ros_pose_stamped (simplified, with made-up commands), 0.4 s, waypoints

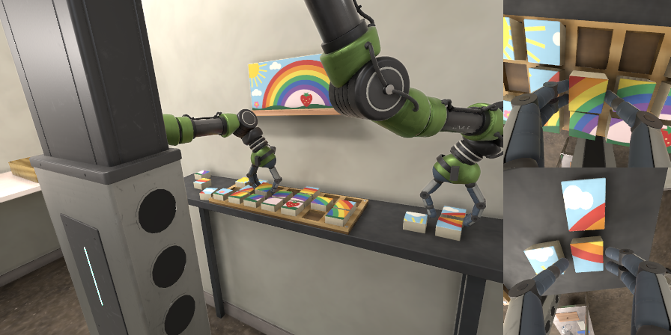R 441 -468 48, -5 1 -100, -6 -100 0, 53, tips 0 -36 145, 12 35 147, -12 35 147. L 431 63 49, 11 11 -99, 0 -99 -11, 45, tips 0 31 145, 12 -31 146, -12 -31 146. Base. Camera -329 -454 408, 77 57 -29, 57 -82 -10
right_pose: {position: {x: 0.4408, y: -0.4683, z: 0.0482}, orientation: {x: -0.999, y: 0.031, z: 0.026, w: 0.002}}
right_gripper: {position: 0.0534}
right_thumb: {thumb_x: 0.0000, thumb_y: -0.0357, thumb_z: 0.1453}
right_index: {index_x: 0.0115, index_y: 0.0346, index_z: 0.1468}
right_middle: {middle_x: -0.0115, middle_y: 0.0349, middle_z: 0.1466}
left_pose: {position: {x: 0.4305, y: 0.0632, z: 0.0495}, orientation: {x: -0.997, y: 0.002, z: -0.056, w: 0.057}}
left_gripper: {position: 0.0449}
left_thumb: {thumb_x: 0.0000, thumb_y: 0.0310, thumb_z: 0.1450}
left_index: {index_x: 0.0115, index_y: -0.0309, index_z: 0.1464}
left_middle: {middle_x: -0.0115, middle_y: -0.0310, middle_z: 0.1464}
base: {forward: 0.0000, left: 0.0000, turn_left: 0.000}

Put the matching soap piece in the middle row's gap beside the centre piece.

right_pose: {position: {x: 0.4404, y: -0.4677, z: 0.0287}, orientation: {x: -0.999, y: 0.031, z: 0.026, w: 0.002}}
right_gripper: {position: 0.0541}
right_thumb: {thumb_x: 0.0000, thumb_y: -0.0362, thumb_z: 0.1453}
right_index: {index_x: 0.0115, index_y: 0.0348, index_z: 0.1469}
right_middle: {middle_x: -0.0115, middle_y: 0.0352, middle_z: 0.1467}
left_pose: {position: {x: 0.4292, y: 0.0615, z: 0.0381}, orientation: {x: -1.000, y: 0.002, z: -0.023, w: 0.021}}
left_gripper: {position: 0.0304}
left_thumb: {thumb_x: 0.0000, thumb_y: 0.0176, thumb_z: 0.1420}
left_index: {index_x: 0.0115, index_y: -0.0201, index_z: 0.1444}
left_middle: {middle_x: -0.0115, middle_y: -0.0202, middle_z: 0.1444}
base: {forward: 0.0001, left: 0.0000, turn_left: 0.000}
